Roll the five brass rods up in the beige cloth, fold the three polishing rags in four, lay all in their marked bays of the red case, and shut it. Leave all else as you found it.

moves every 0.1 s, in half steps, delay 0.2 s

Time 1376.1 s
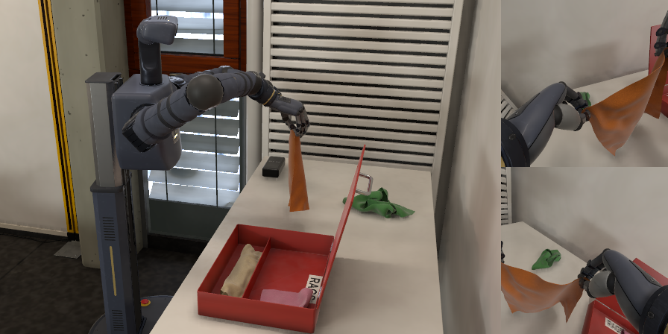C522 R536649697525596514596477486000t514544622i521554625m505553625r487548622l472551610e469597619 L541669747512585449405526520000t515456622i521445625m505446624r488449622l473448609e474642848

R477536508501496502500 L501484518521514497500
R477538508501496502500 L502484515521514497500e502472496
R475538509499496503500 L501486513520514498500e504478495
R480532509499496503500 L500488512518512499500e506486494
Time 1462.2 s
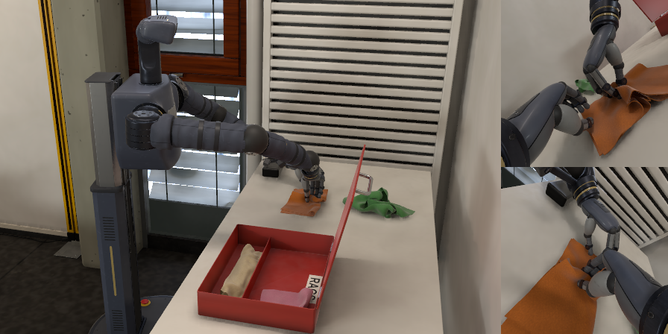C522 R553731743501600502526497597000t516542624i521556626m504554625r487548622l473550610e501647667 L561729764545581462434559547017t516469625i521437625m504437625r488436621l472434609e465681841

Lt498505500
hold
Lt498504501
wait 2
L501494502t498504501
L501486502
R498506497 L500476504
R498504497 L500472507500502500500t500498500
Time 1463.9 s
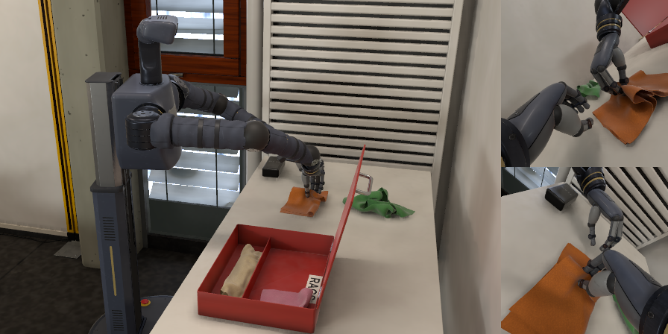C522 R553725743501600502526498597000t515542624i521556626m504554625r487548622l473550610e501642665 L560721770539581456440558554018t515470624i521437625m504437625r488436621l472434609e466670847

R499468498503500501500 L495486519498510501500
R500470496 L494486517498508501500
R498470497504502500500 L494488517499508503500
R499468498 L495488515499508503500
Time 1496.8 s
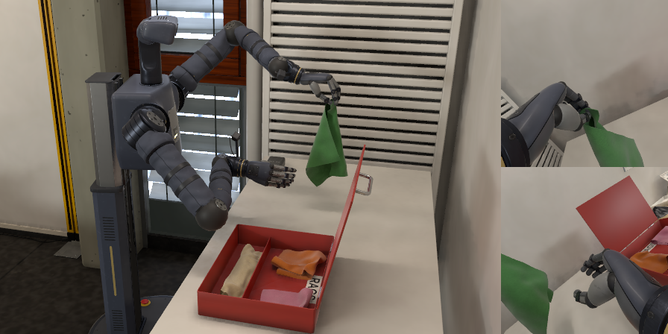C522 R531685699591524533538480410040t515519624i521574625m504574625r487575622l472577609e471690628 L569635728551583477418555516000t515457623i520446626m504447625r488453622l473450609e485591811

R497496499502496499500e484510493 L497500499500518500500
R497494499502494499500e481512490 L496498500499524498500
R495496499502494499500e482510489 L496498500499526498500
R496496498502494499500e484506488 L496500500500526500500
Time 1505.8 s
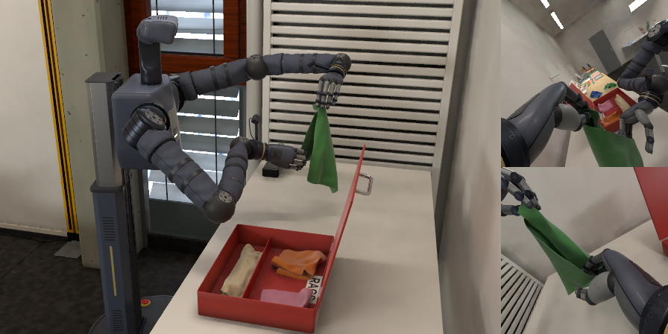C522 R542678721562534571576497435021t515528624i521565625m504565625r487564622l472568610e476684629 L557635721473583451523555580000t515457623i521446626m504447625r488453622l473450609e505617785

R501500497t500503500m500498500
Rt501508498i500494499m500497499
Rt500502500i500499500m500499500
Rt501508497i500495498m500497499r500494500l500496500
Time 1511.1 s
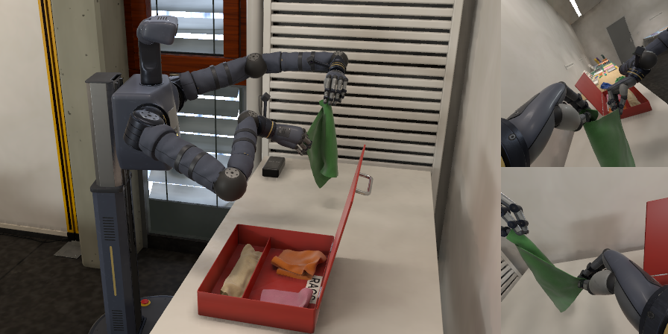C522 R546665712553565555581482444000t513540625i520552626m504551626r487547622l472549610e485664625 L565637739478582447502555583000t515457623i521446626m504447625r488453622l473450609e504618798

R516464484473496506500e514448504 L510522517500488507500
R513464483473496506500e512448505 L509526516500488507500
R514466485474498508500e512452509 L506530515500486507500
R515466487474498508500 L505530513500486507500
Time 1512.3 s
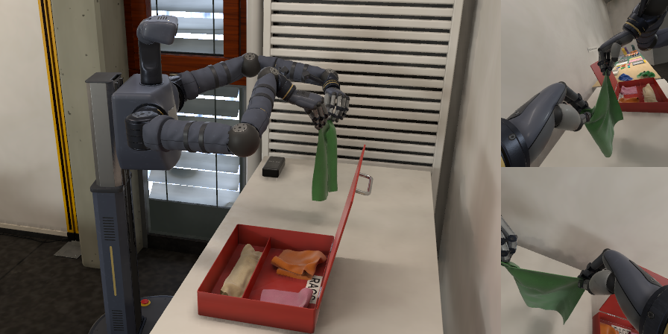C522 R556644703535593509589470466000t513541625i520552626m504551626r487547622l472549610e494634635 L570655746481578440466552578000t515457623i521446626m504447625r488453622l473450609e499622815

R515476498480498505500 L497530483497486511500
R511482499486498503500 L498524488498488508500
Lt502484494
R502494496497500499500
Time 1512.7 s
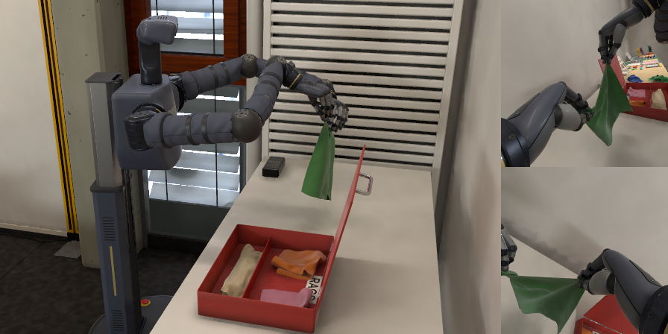C522 R559638703530595493591469474000t513541625i520552626m504551626r487547622l472549610e495626641 L569662742481574436451550572000t515457623i521446626m504447625r488453622l473450609e497624819

Ll500501500
Li499514495m500505498
R499498498 Lt502484493
L499502503
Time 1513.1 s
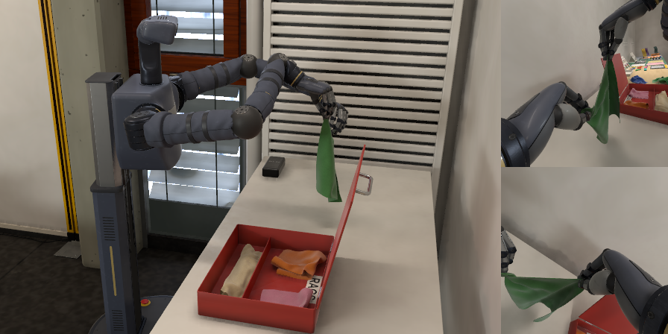C522 R560637703529595489592469476000t513541625i520552626m504551626r487547622l472549610e495625642 L569663741481573434448549570000t516456623i521445626m504447625r488453622l473450609e497624819

Li500515494m501506497
hold
hold
hold
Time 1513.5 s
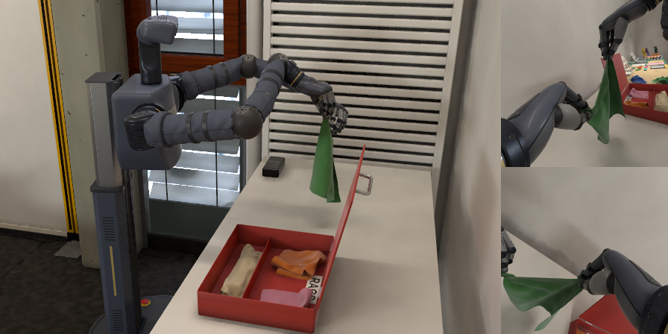C522 R560637703529595489592469476000t513541625i520552626m504551626r487547622l472549610e495625642 L569663741481573434448549570000t516457623i521446626m503448625r488453622l473451609e497624820

hold
hold
hold
hold
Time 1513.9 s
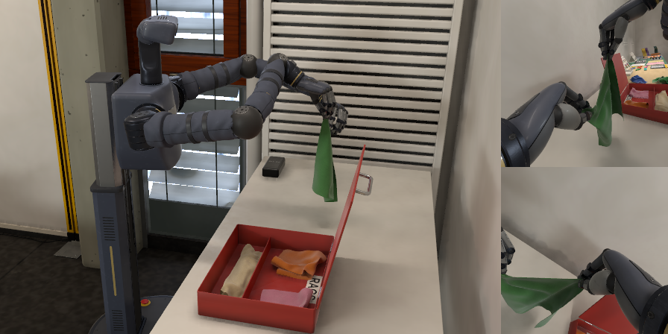C522 R560637703530595489592469476000t513541625i520552626m504551626r487547622l472549610e495625642 L569663741481573435448549570000t517457623i523446626m504449625r488453622l473451609e497624820

hold
hold
hold
hold
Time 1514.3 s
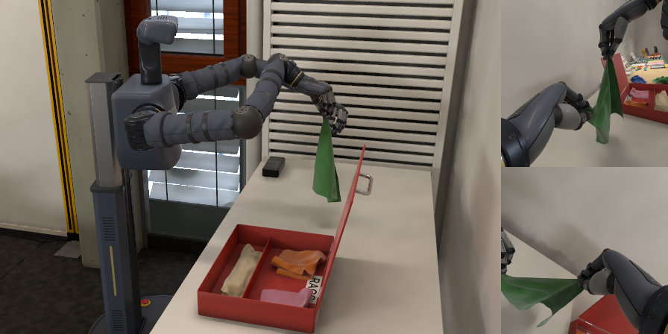C522 R560637703530595489592469476000t513541625i520552626m504551626r487547622l472549610e495625642 L569663741481573435448549570000t517457623i523446626m504449625r488453622l473451609e497624820

hold
hold
hold
hold
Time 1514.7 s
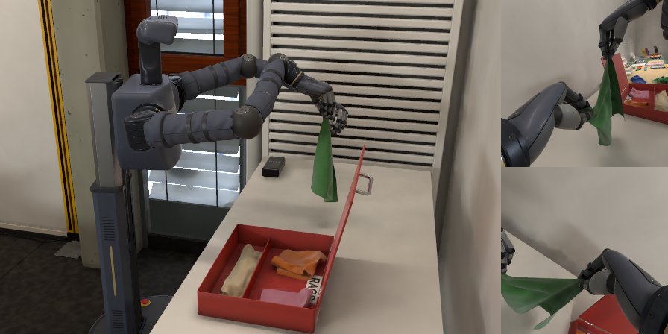C522 R560637703530595489592469476000t513541625i520552626m504551626r487547622l472549610e495625642 L569663741481573435448549570000t517457623i523446626m504449625r488453622l473451609e497624820

hold
hold
hold
Lt500488495i497510496m500501499r499497500l499497501
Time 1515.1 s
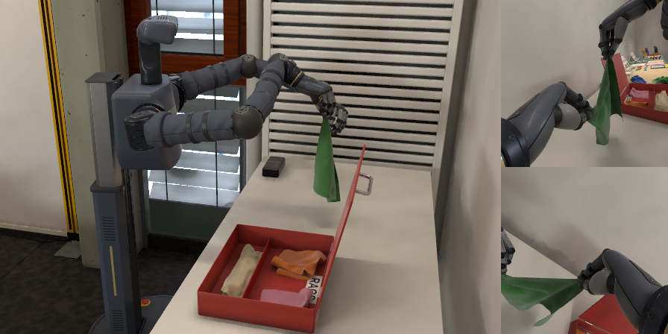C522 R560637703530595489592469476000t513541625i520552626m504551626r487547622l472549610e495625642 L569663741481573435448549570000t517457623i523446626m504449625r488453622l473451609e497624820

Lt499503499i498497499m500490500r499489501l498488501
Lt498519501i499484499m500484500r499478502l499476501
Lt499524501i499483500m500480501r499477501l500476500
Lt498526501i499482499m500484501r501485499l501485499
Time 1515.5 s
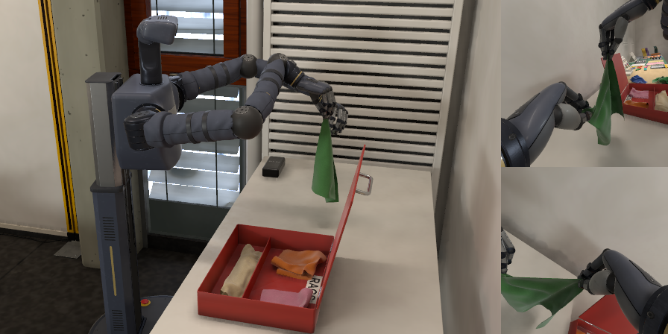C522 R560637703530595489592469476000t513541625i520552626m504551626r487547622l472549610e495625642 L569663741481573435448549570000t516457623i522445626m504447625r487450622l472448610e497624820

Lt499512500i500491499r501492498l502493499
Lt500503500i500497499r501496499l501497499
hold
hold
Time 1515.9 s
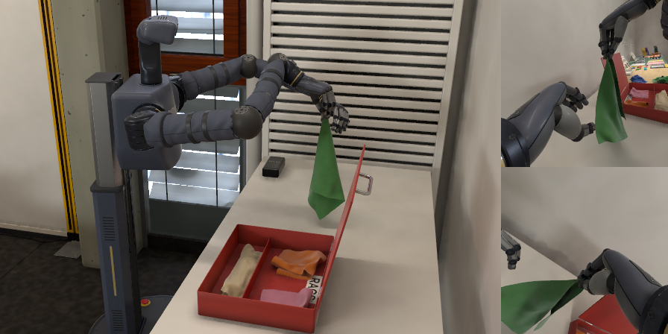C522 R560637703530595489592469476000t513541625i520552626m504551626r487547622l472549610e495625642 L569664742481573435448549570041t515482624i521426625m504426626r487428622l472425610e497624820

hold
hold
hold
hold
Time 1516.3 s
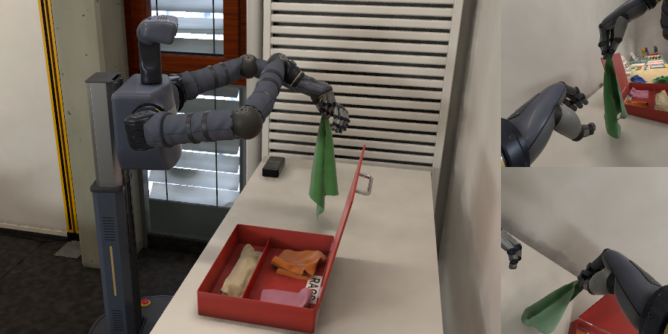C522 R560637703530595489592469476000t513541625i520552626m504551626r487547622l472549610e495625642 L569663742481573435448549570040t515481624i521426625m504425626r487425622l472423609e497624820

hold
hold
hold
hold
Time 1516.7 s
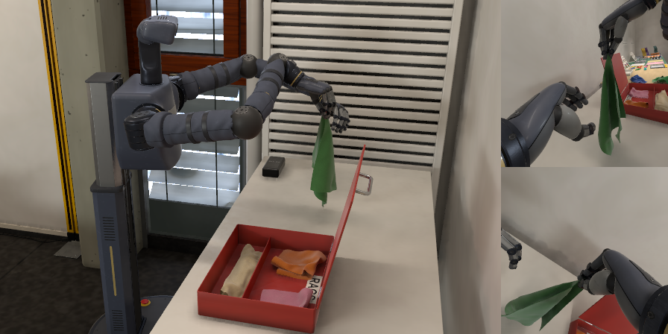C522 R560637703530595489592469476000t513541625i520552626m504551626r487547622l472549610e495625642 L569663742481573435448549570040t515481624i521426625m504425626r487425622l472423609e497624820

L497500506497494502500e494496510
Re498492501 L493502516493488504500e485496527
R501498502498500501500 L490502527490482506500
R501496502 L487502533488478507500
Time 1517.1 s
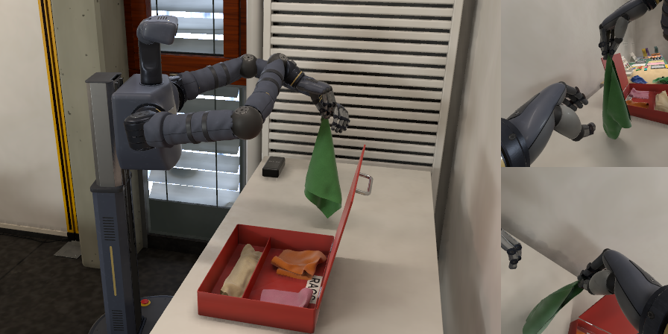C522 R560637702530595489592469476000t513541625i520552626m504551626r487547622l472549610e495625642 L569663742482573434447549569040t515481624i521426625m504425626r487425622l472423609e496624820

R502498503498500501500 L485502534486476508500
R503498501498500501500 L483504531486476508500
R502500499497500502500 L483506526487476510500
R500500500 L483504519487474510500
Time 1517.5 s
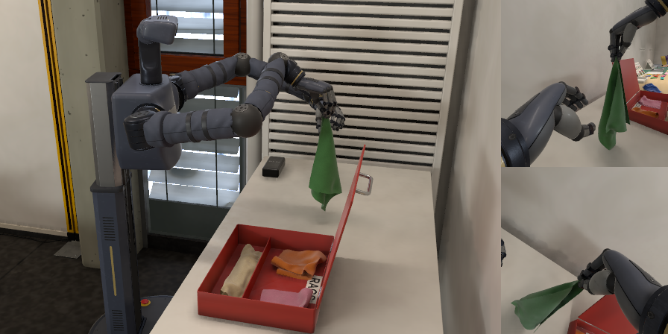C522 R561636703529595488592469476000t513541625i520552626m504551626r487547622l472549610e495624643 L567664748490566425434552555040t515481624i521426625m504425626r487425622l472423609e490625831

R501500502497500499500 L483506514486474508500
L481506511486476508500
L479508507486476508500
R500498500 L479508503486476508500
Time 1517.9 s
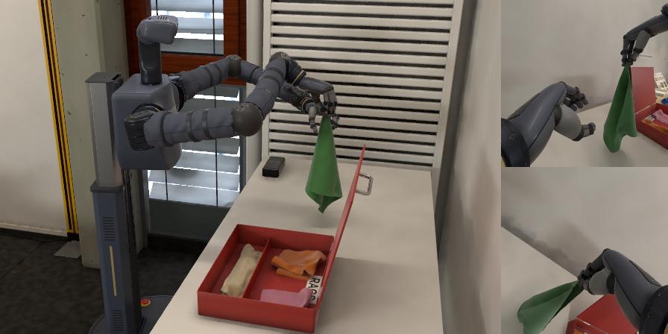C522 R561636703528595486592469477000t513541625i520552626m504551626r487547622l472549610e495623644 L563665752501557418422552535040t515481624i521426625m504425626r487425622l472423609e481630841

R500498500498498501500 L479510503486476508500
L480510502486476508500
R500500500500500500500 L481510499488480507500
L483510498490484506500
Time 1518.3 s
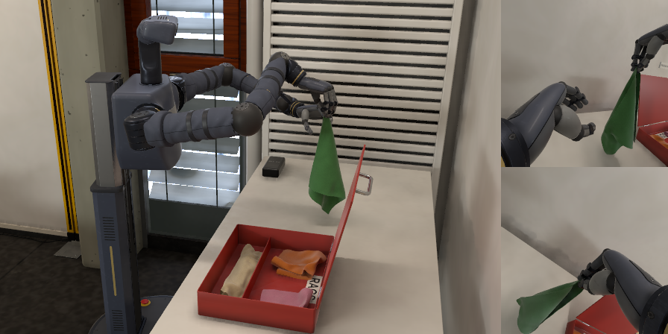C522 R561636703528595486592469477000t513541625i520552626m504551626r487547622l472549610e495623644 L559666753513549414414549514040t515481624i521426625m504425626r487425622l472423609e473641849

L486508499491486505500
L486510499491484505500
R500498500 L482514497488480507500
R500498500498500501500 L479518496486476508500
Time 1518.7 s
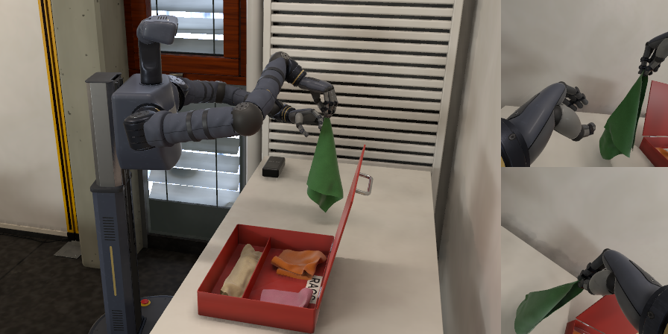C522 R561636703528595486592469477000t513541625i520552626m504551626r487547622l472549610e495623644 L556668753523543413411545499040t515481624i521426625m504425626r487425622l472423609e466660850

L479518496486474508500
L480520493486474508500
L477522488483474507500
R502500499 L477522483483474507500
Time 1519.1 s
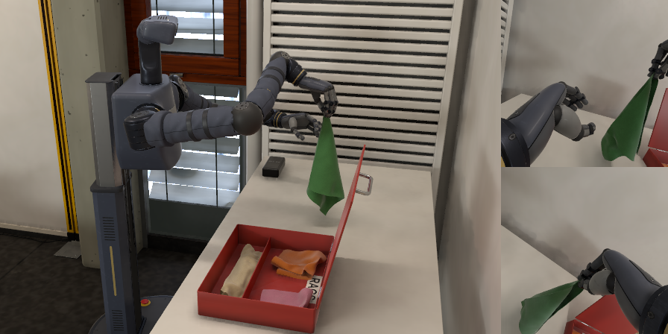C522 R561636703528595485593469478000t513541625i520552626m504551626r487547622l472549610e496623644 L552672753535537414410539480040t515481624i521426625m504425626r487425622l472423609e458683844

L477522481486474508500
L475524477486476508500
R500500500497500499500 L473526474486476508500
L474526471486476508500
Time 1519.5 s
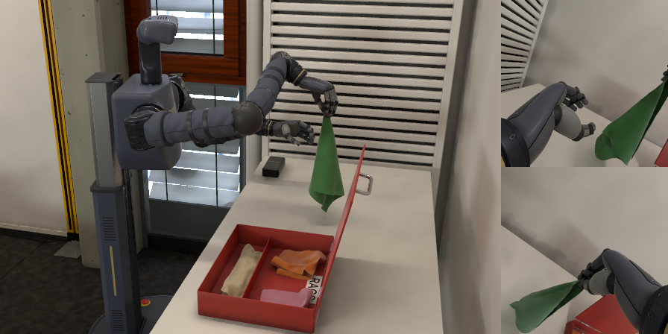C522 R562636703528595485593469478000t513541625i520552626m504551626r487547622l472549610e496623644 L547676750550531419414529458040t515481624i521426625m504425626r487425622l472423609e449703829

L473526469486476508500
L477524472488478507500
L482520476491482505500
L488512484495490503500
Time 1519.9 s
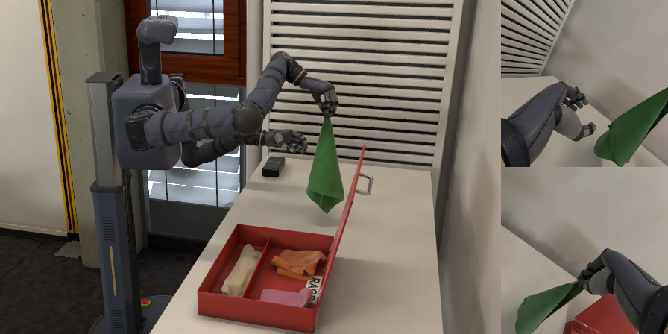C522 R562636703528595484592469478000t513541625i520552626m504551626r487547622l472549610e496623645 L542682745563526426422519440040t515481624i521426625m504425626r487425622l472423609e439717808

L496504493497496502500
hold
hold
hold
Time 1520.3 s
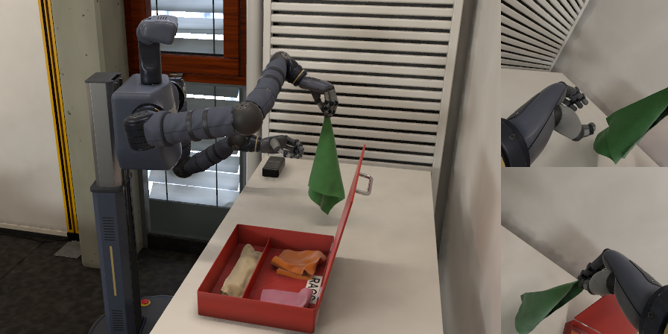C522 R562636703528595484592469478000t513541625i520552626m504551626r487547622l472549610e496623645 L540685742568524431427513432040t515481624i521426625m504425626r487425622l472423609e433721796

hold
hold
hold
hold
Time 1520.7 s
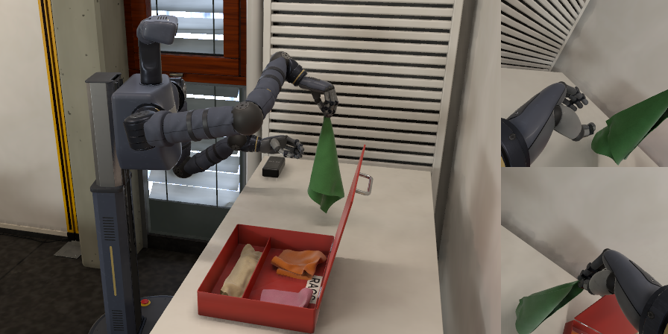C522 R562636703528595484592469478000t513541625i520552626m504551626r487547622l472549610e496623645 L540685742568524431427513432040t515481624i521426625m504425626r487425622l472423609e433721796

hold
hold
hold
hold
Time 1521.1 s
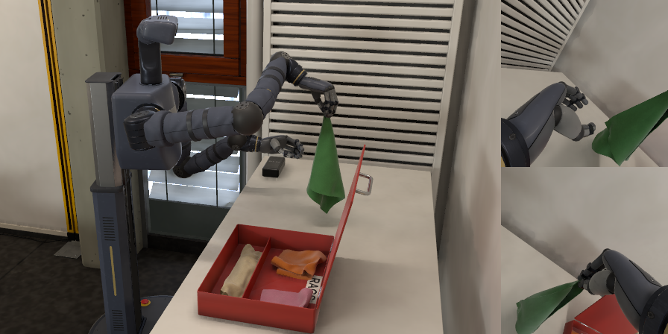C522 R562636703528595484592469478000t513541625i520552626m504551626r487547622l472549610e496623645 L540685742568524431427513433040t515481624i521426625m504425626r487425622l472423609e433721796

hold
hold
hold
hold
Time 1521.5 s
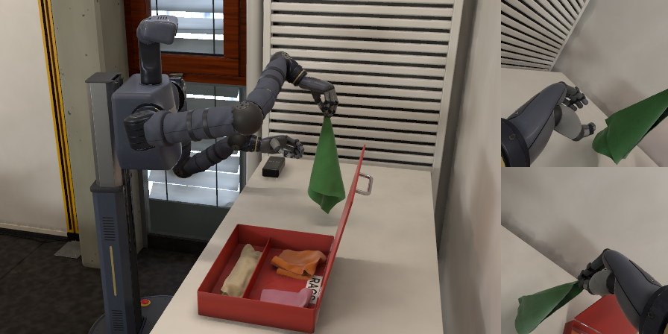C522 R562636703528595484592469478000t513541625i520552626m504551626r487547622l472549610e496623645 L540685742568524431427513433040t515481624i521426625m504425626r487425622l472423609e433721796

hold
hold
hold
hold
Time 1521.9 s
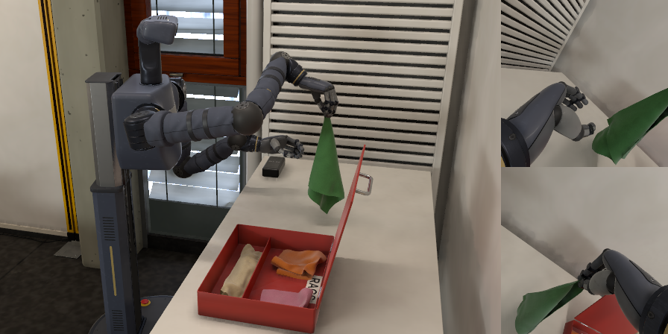C522 R562636703528595484592469478000t513541625i520552626m504551626r487547622l472549610e496623645 L540685742568524431427513433040t515481624i521426625m504425626r487425622l472423609e433721796

hold
hold
hold
hold
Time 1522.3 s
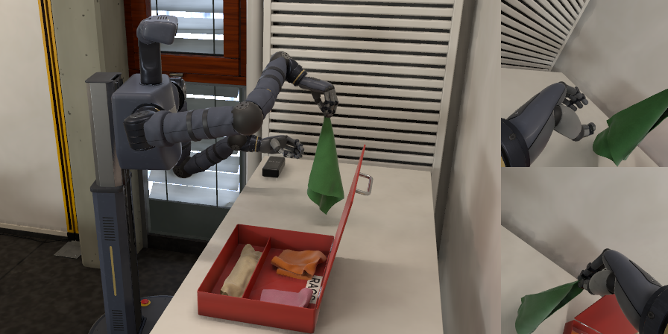C522 R562636703528595484592469478000t513541625i520552626m504551626r487547622l472549610e496623645 L540685742568524431427513433040t515481624i521426625m504425626r487425622l472423609e433721796

hold
hold
hold
hold
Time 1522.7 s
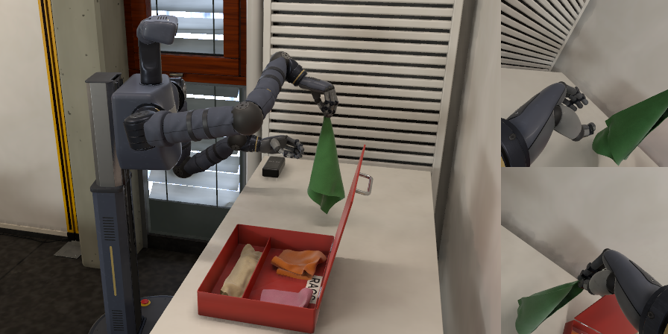C522 R562636703528595484592469478000t513541625i520552626m504551626r487547622l472549610e496623645 L540685742568524431427513433040t515481624i521426625m504425626r487425622l472423609e433721796

hold
hold
R500498500500496500500 L499502498t500496500i500503500m500505499r500504500l500504500
R499498498500490500500 L501504497500502500500
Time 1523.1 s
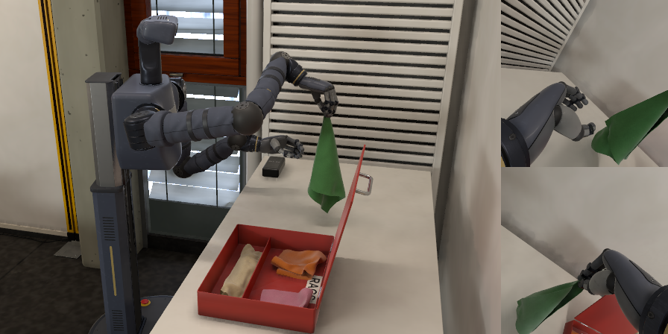C522 R562636703528595484592469478000t513541625i520552626m504551626r487547622l472549610e496623645 L540685742568524431427513433040t515481624i521426625m504425626r487425622l472423609e433721796

R499498498500484500500 L500504496498506501500i500504500m500504500
R499500498500480500500 L499504494497506499500t500491499i500503500m500501500
R497500499500478500500 L500504493497506499500t500499500i500501500
R499498498500478500500 L500506493498506501500t500492499i500503500m500502500
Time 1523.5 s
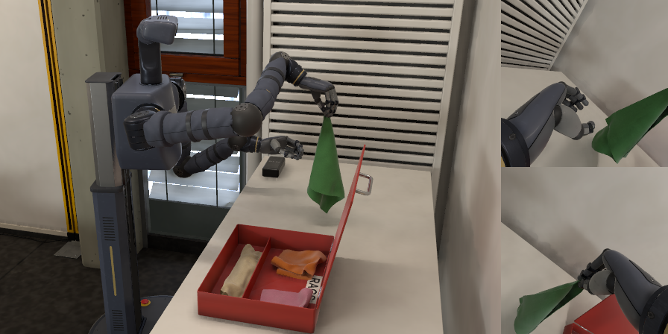C522 R562636703529595486594469485000t513541625i520552626m504551626r487547622l472549610e495623642 L540686741567524430426513434033t515477624i521429625m504430625r487429622l472427609e433721797

R500498500500478500500 L500504493498506501500t500504500i500500501m500500501
R500498500500478500500 L500504493497506499500
R499498498500478500500 L500504496497506499500t500505501m500499500
R499498498500478500500 L499506494498506501500i500499500
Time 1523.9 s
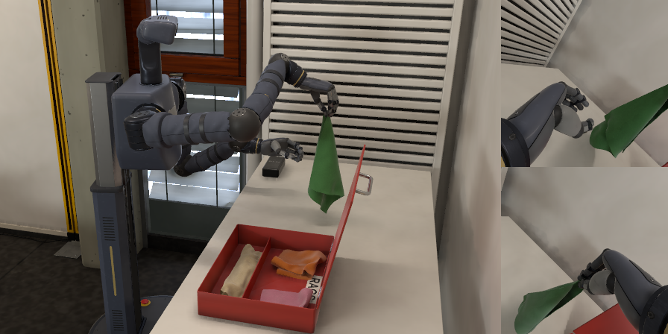C522 R562636703531595491595469501000t513541625i520552626m504551626r487547622l472549610e493626637 L540687740564523426423511437026t515472624i521431625m504431625r487429622l472427609e433720799

R499498498500480500500 L500504493500506500500
R499500498501480502500 L500504493499506498500
R499500498500478500500e490506478 L501504495497506499500
R501498497500478500500 L501504495498506501500
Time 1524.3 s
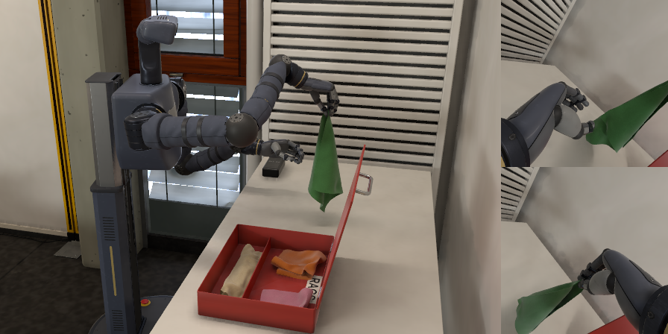C522 R562635703532595496594469516000t513541625i520552626m504551626r487547622l472549610e492628633 L540688738560522423420511441032t515477625i521430626m504430625r487429622l472427609e434720801

R499498498500478500500 L500502493498506501500
R499500498502478499500 L500504493498506501500
R500500500502478499500 L500504493498506501500
R501498497500478500500 L500504493498506501500
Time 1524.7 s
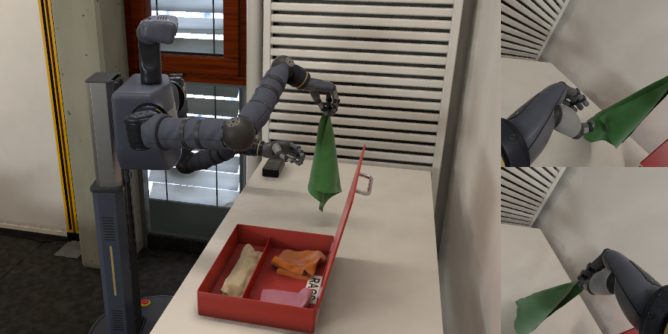C522 R562635703532595501590469532000t513541625i520551626m504551626r487547622l472549610e490629629 L540688736557521420418510444032t515477625i521429626m504430625r487429622l472427609e435719803

R501498497500480500500 L501504495498506501500
R499498498500480500500 L501502495497506499500
R499500498500478500500 L500502493497506499500
R501500497500478500500 L500504493498506501500
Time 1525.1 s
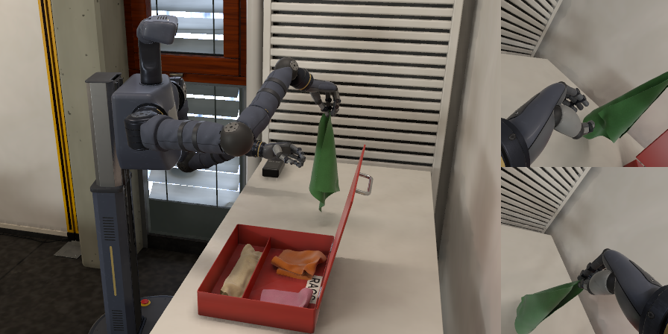C522 R562635703532595507583469546000t513541625i520551626m504551626r487547622l472549610e489632626 L540689735553520417415509448032t515477625i521429626m504430625r487429622l472427609e436718805

R501498497501478502500 L500504493498506501500
R499498498501478502500 L500502493498506501500
R499500498500478500500 L500502493498506501500
R501500497500480500500 L500502493498506501500
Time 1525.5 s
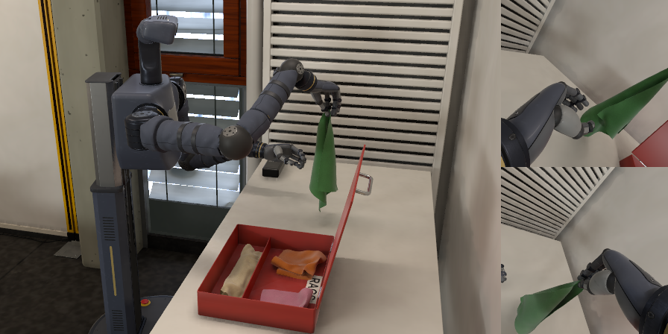C522 R562635702530595512574469559000t513541625i520551626m504551626r487547622l472549610e488634624 L540690733549518415413508452032t515477625i521429626m504430625r487429622l472427609e438717807

R501500497500484500500 L501502495
R499498498500488500500 L501500497499504498500e509496511
L499500498e506496510
R500500500500498500500 L500500500500500500500e502498503
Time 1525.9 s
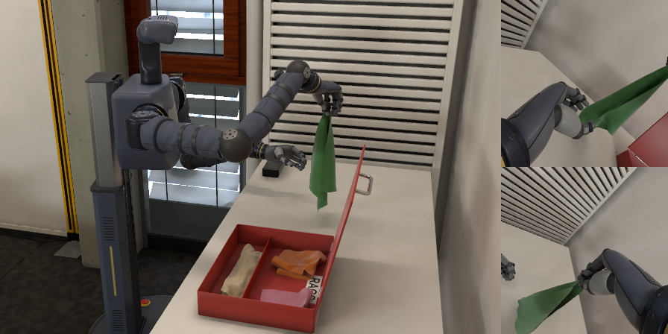C522 R562635702528595516565469570000t513541625i520551626m504551626r487547622l472549610e488636624 L540690731545518413411506455032t515477625i521429626m504430625r487429622l472427609e439717809

hold
R500500500
hold
hold
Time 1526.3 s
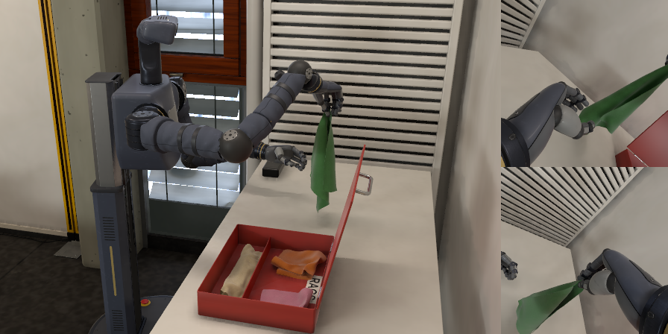C522 R562635702527595517563469572000t513541625i520551626m504551626r487547622l472549610e488636624 L540690731545517412411507456032t515477625i521429626m504430625r487429622l472427609e440716810

hold
hold
hold
hold
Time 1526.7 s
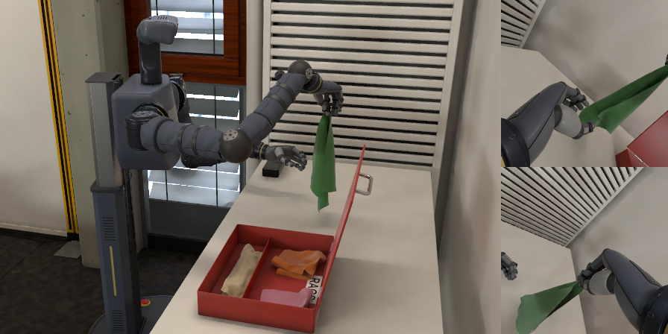C522 R562635702527595517563469572000t513541625i520551626m504551626r487547622l472549610e488636625 L540690731545517412411507456032t515477625i521429626m504430625r487429622l472427609e440716810

hold
hold
hold
hold
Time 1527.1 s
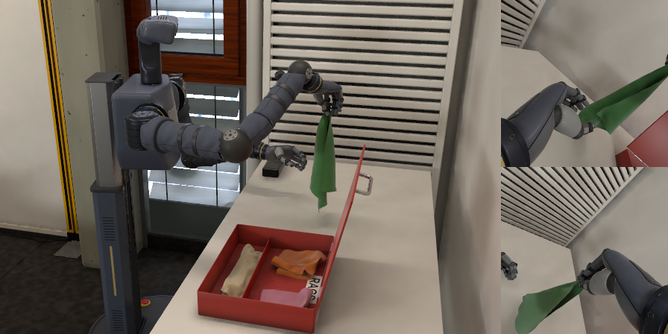C522 R562635702527595517563469572000t513541625i520551626m504551626r487547622l472549610e488636625 L540690731545517412411507456032t515477625i521429626m504430625r487429622l472427609e440716810

hold
hold
hold
hold
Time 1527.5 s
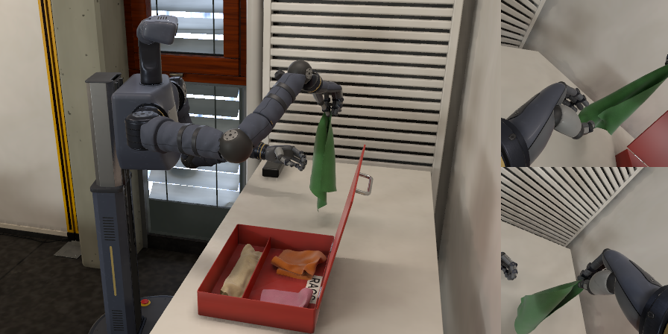C522 R562635702527595517563469572000t513541625i520551626m504551626r487547622l472549610e488636625 L540690731545517412411507456032t515477625i521429626m504430625r487429622l472427609e440716810

hold
hold
hold
hold
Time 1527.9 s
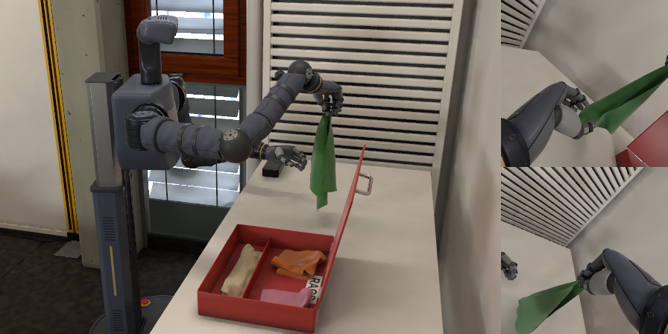C522 R562635702527595517563469572000t513541625i520551626m504551626r487547622l472549610e488636625 L540690731545517412411507456032t515477625i521429626m504430625r487429622l472427609e440716810

hold
hold
hold
hold
hold
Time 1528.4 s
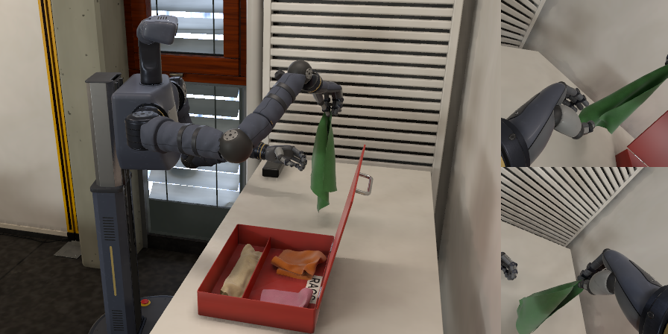C522 R562635702527595517563469572000t513541625i520551626m504551626r487547622l472549610e488636625 L540690731545517412411507456032t515477625i521429626m504430625r487429622l472427609e440716810

hold
hold
hold
hold
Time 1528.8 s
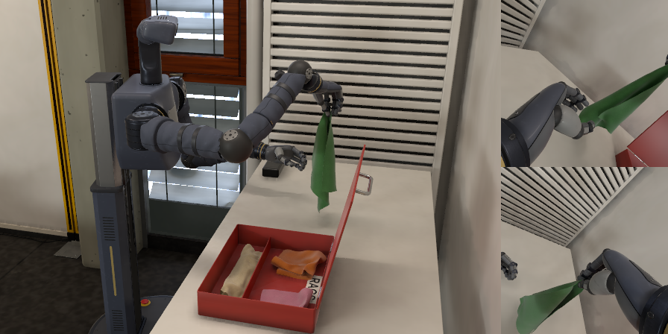C522 R562635702527595517563469572000t513541625i520551626m504551626r487547622l472549610e488636625 L540690731545517412411507456032t515477625i521429626m504430625r487429622l472427609e440716810

hold
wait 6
L510500497500504500500t500499500i500501500m500501500r500501500l500501500
L519500494498508501500
L530500488497512502500l500501500
